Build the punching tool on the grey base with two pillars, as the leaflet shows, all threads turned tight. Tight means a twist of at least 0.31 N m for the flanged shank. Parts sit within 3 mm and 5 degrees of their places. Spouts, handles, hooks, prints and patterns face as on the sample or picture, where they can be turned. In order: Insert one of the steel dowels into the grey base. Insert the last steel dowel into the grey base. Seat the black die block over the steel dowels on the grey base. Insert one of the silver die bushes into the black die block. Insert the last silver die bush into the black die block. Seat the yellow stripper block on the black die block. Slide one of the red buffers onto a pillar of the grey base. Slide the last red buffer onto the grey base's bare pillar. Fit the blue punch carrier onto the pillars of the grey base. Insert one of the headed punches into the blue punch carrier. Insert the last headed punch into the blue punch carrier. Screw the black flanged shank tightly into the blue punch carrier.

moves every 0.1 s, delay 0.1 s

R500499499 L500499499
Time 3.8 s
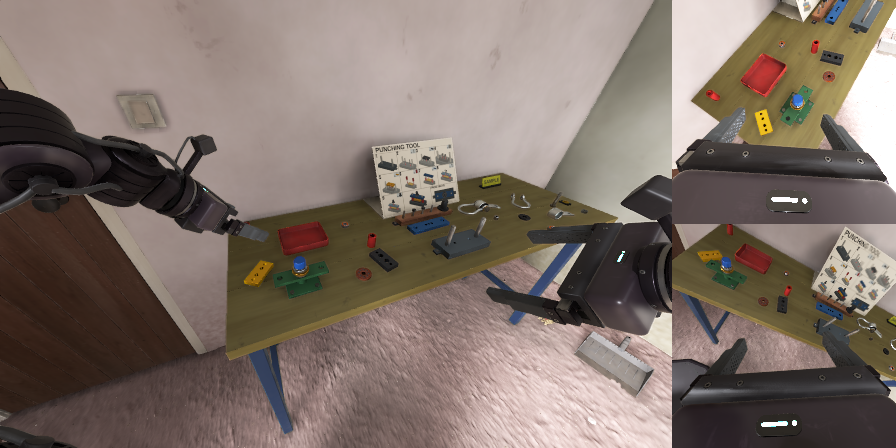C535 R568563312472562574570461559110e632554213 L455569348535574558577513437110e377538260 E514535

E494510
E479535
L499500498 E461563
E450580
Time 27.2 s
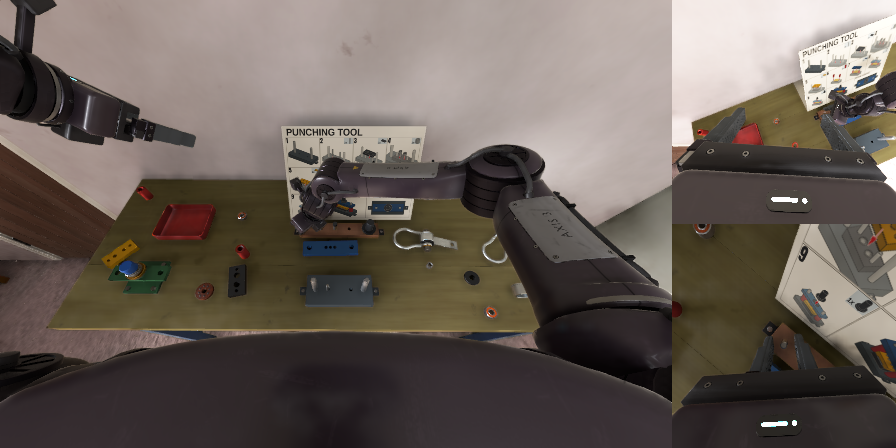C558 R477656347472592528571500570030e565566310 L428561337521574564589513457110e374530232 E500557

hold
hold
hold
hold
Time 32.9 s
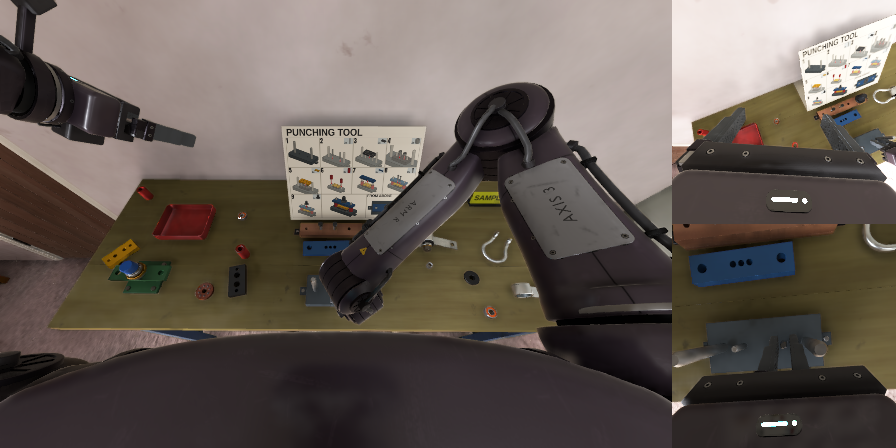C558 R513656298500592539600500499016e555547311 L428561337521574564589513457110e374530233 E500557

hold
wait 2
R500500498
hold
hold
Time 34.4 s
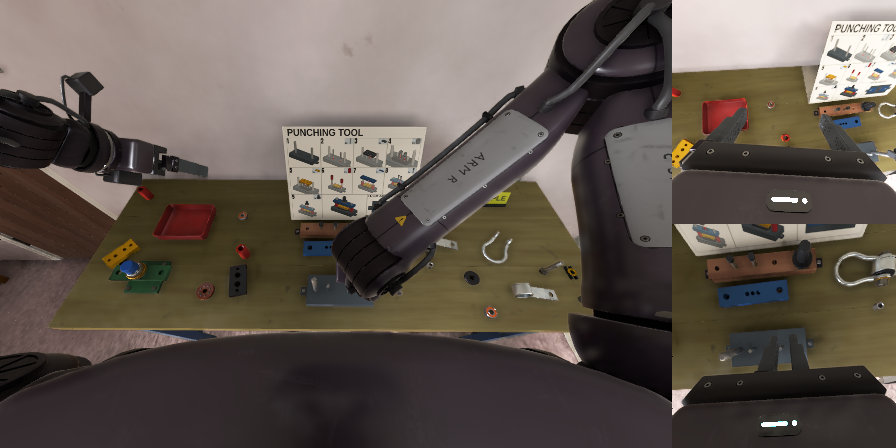C558 R517631304500592540600500499016e568524306 L421588337518581556598491482099e372540234 E500557

R531485539e558503480 L507555487489489495500e499522513
R532490540501500499500 L509553484489491496500
R532495539 L512552481489492498500
R532498539501500500500 L513550478489493500500
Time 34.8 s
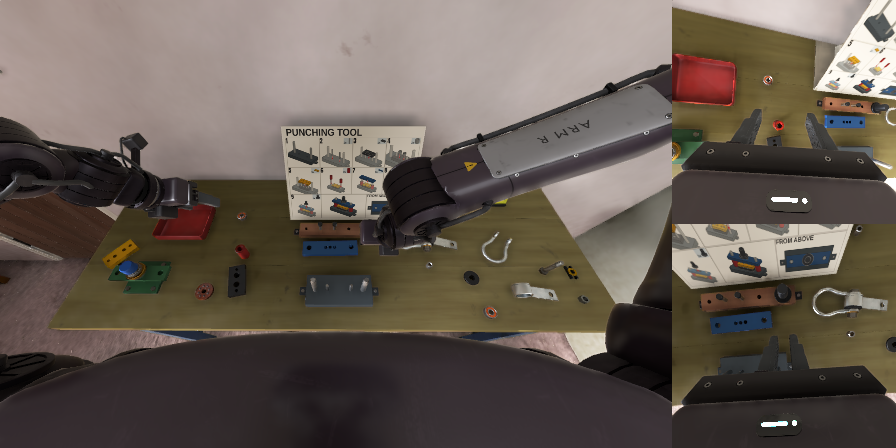C558 R530624321500591540600500499016e592523297 L423612332517588545598481500064e371548239 E500557

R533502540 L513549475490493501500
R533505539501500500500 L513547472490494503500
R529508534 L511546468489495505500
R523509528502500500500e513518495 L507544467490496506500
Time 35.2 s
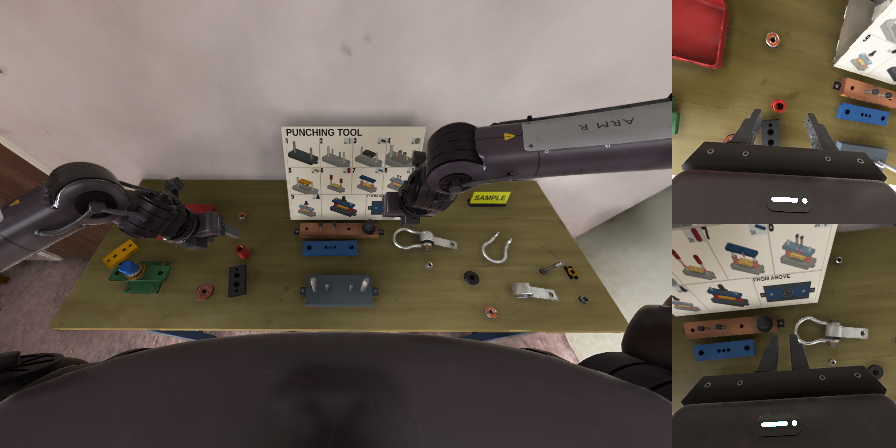C558 R544625339500591541600500499016e606527289 L429635322512594531598483513064e372563245 E500557

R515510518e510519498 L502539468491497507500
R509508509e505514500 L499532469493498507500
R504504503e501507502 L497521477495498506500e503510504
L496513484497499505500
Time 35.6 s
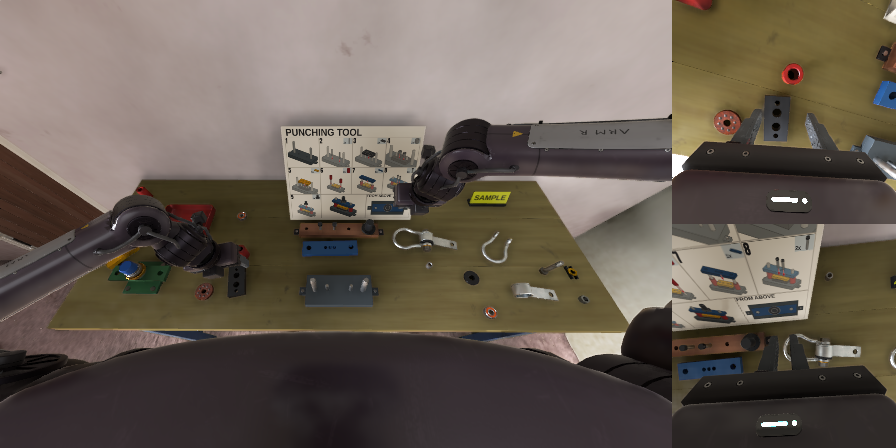C558 R551629347500591542600500499016e610534287 L430652308501598519598495520064e374573247 E500557

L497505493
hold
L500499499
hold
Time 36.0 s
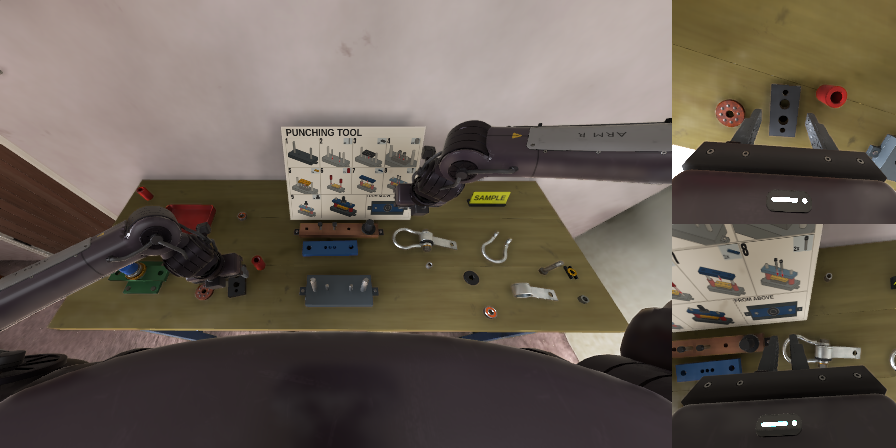C558 R551630348500591543600500499016e611535287 L429656304497599516598500521064e375574248 E500557

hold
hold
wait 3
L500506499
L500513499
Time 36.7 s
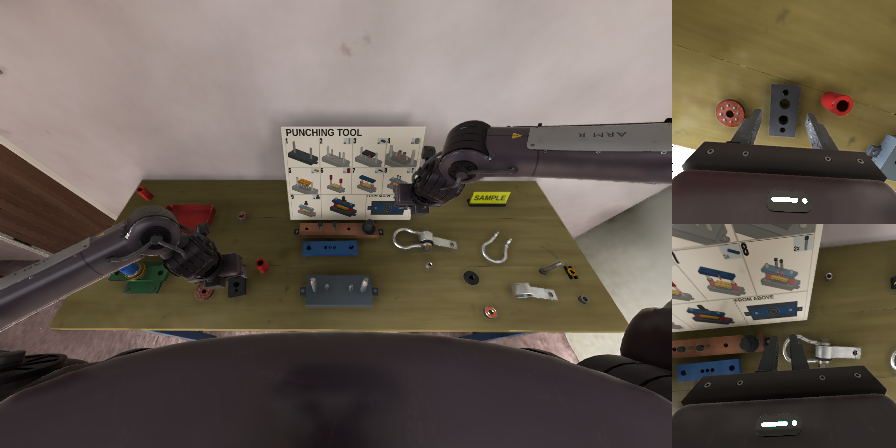C558 R551630348500591543600500499016e611535287 L429656304497599516598500521064e375574248 E500557

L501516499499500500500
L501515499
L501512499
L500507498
